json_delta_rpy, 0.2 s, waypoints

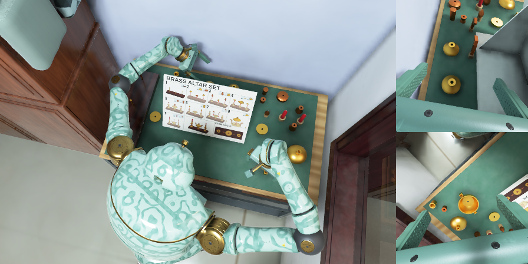R 423 -218 335, 0 0 -100, 0 100 0, 110. L 678 290 164, 27 -71 -65, -93 -37 1, 110. Base. Camera 83 -229 1444, 25 24 -94, 65 -76 -2

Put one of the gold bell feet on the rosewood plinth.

{"right": {"position": {"x": -0.1, "y": 0.1, "z": 0.1}}, "left": {"position": {"x": 11.2, "y": -12.1, "z": -48.4}, "rotation": {"roll": 2.4, "pitch": 0.8, "yaw": 0.0}}, "base": {"forward": 0.1, "left": 0.1, "turn_left": 0.0}}
